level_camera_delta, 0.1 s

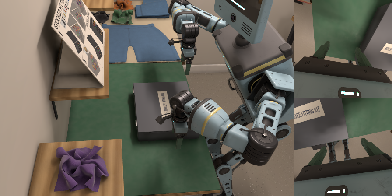R 232 931 1289, 1 100 -1, -10 1 100, 110. L 157 969 825, 0 100 -1, -9 1 100, 80. Base. Camera 1126, 2 67 74, 100 -3 0

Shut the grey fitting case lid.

R485496536501500500500 L500500500 B500500500
